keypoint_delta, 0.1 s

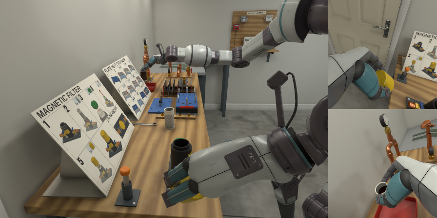R -153 303 1492, -82 57 -4, -4 0 100, 23, tips 21 28 153, 22 87 154, 9 56 78. L 43 279 312, -29 77 57, 89 0 45, 50, tips 22 -22 153, 31 -92 154, 6 -94 154. Base. Camera 457, -1 39 92, 100 3 0

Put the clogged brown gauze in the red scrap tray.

R504516492499500515501500485t500510498i501491498m500500500 L500500500486500494513500507t502482497i499510498m501507498 B500500500
